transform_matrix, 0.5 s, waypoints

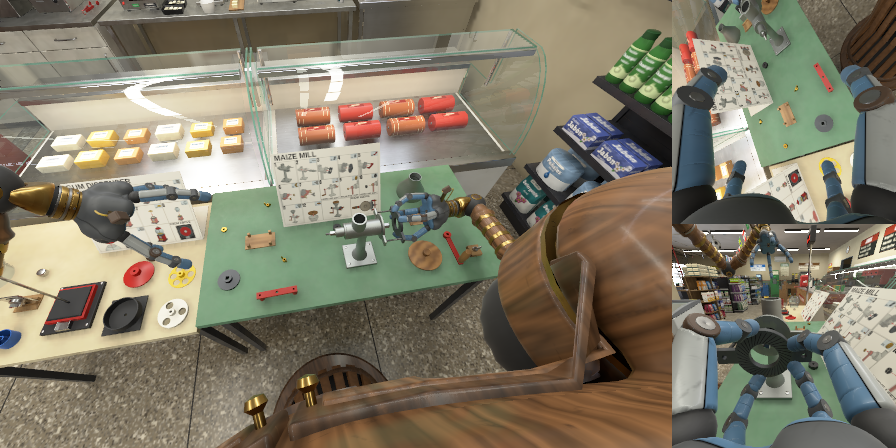R 521 -394 190, 17 99 0, 69 -12 -72, 63, tips 0 -59 177, 22 -3 176, -3 23 177, -60 4 178. L 560 217 389, 10 -62 -78, -100 -7 -7, 195, tips 0 110 179, 110 0 179, 0 -110 179, -110 0 179. Base. Camera 103 -25 900, 53 -19 -82, -34 -94 0
right matrix: 0.705 0.689 0.168 0.521 -0.121 -0.117 0.986 -0.394 0.699 -0.715 0.001 0.190; gripper: 0.063; thumb: 0.000 -0.059 0.177; index: 0.022 -0.003 0.176; middle: -0.003 0.023 0.177; ring: -0.060 0.004 0.178
left matrix: 0.014 -0.995 0.096 0.560 -0.784 -0.070 -0.617 0.217 0.621 -0.067 -0.781 0.389; gripper: 0.195; thumb: 0.000 0.110 0.179; index: 0.110 0.000 0.179; middle: 0.000 -0.110 0.179; ring: -0.110 0.000 0.179
base: 0.000 0.000 0.000

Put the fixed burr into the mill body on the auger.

right matrix: 0.706 0.688 0.168 0.520 -0.122 -0.116 0.986 -0.392 0.698 -0.716 0.002 0.191; gripper: 0.048; thumb: -0.001 -0.035 0.170; index: -0.007 0.018 0.156; middle: 0.018 -0.006 0.158; ring: -0.024 -0.020 0.164
left matrix: 0.014 -0.995 0.096 0.559 -0.784 -0.070 -0.617 0.217 0.621 -0.067 -0.781 0.389
